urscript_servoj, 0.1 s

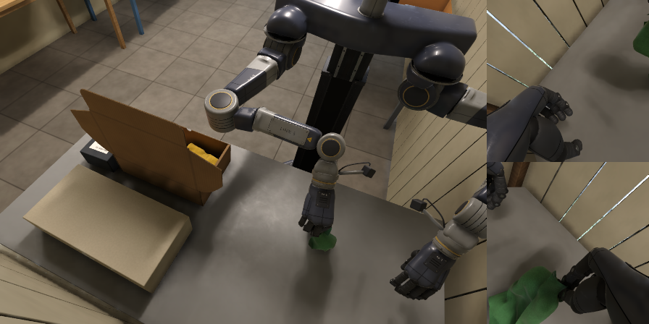R joints 9 82 -89 95 41 -79 76, 503 69 940, 8 3 -100, 97 22 9, 0, tips 14 40 124, 22 51 126, 6 51 126, -13 48 122, -27 49 110. L joints 71 91 -102 95 87 -41 5, 521 312 906, -1 0 -100, -94 34 0, 40, tips 15 -19 124, 21 -74 125, 4 -74 125, -12 -75 122, -27 -77 109. Torso joints 549. Base. Camera 858 -24 1642, -55 -21 -81, -40 92 4
servoj([0.1612, 1.4297, -1.5548, 1.6494, 0.7242, -1.3792, 1.3235]) # right
rq_move(255) # right
set_thumb([0.014, 0.040, 0.124]) # right
set_index([0.022, 0.051, 0.126]) # right
set_middle([0.006, 0.051, 0.126]) # right
set_ring([-0.013, 0.048, 0.122]) # right
set_little([-0.027, 0.049, 0.110]) # right
servoj([1.2450, 1.5886, -1.7853, 1.6599, 1.5158, -0.7125, 0.0948]) # left
rq_move(148) # left
set_thumb([0.015, -0.019, 0.124]) # left
set_index([0.021, -0.074, 0.125]) # left
set_middle([0.004, -0.074, 0.125]) # left
set_ring([-0.012, -0.075, 0.122]) # left
set_little([-0.027, -0.077, 0.109]) # left
set_torso([0.549])
set_base([0.000, 0.000, 0.0000])

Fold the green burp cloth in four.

servoj([0.2035, 1.4843, -1.5097, 1.6806, 0.7717, -1.3289, 1.2163]) # right
set_thumb([0.020, 0.074, 0.106]) # right
set_index([0.019, 0.028, 0.115]) # right
set_middle([0.005, 0.039, 0.120]) # right
set_ring([-0.013, 0.047, 0.122]) # right
servoj([1.2450, 1.5880, -1.7862, 1.6601, 1.5145, -0.7115, 0.0952]) # left
set_ring([-0.013, -0.075, 0.122]) # left
